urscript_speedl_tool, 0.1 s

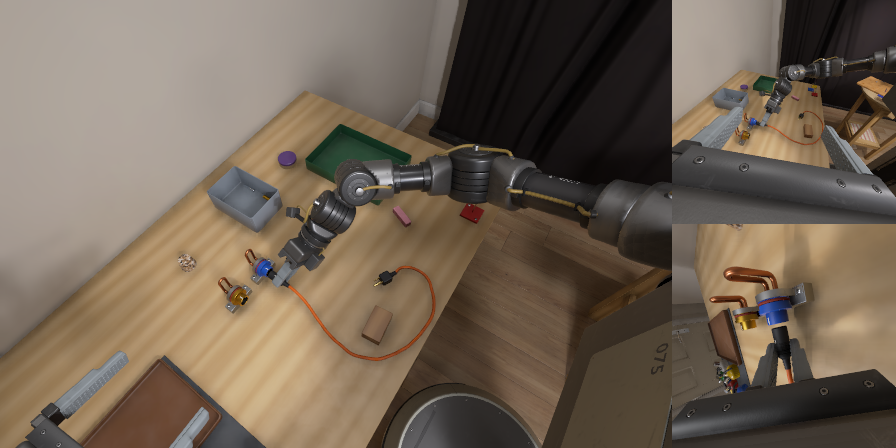R -159 749 341, -60 69 -40, 40 70 59, 19. L -221 426 60, 44 33 84, 87 8 -48, 110. Base. Camera 788, -4 84 55, 100 5 0

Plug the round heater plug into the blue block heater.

speedl(in_tool([0.018, 0.002, -0.003, 0.00, 0.00, 0.00]), a=5) # right
rq_move(255) # right
speedl(in_tool([0.000, 0.000, 0.000, 0.00, 0.00, 0.00]), a=5) # left
rq_move(0) # left
set_base([0.000, 0.000, 0.00])
